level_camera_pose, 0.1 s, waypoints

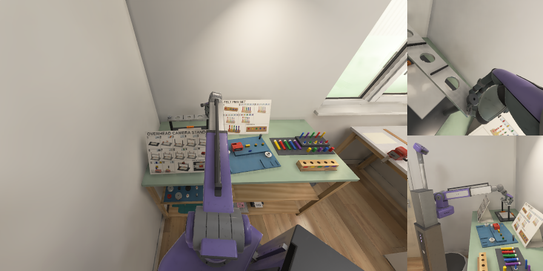R 33 622 896, 0 100 0, -25 0 97, 20, tips 13 29 122, 24 63 123, 6 65 123, -8 28 65, -16 31 56. Base. Head -49 44. Camera 1667, 0 69 72, 100 0 0
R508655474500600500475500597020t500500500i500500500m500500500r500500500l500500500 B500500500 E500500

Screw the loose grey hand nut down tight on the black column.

R508655474500600500483500599004t506528488i497486496m500486494r500500499l500500501
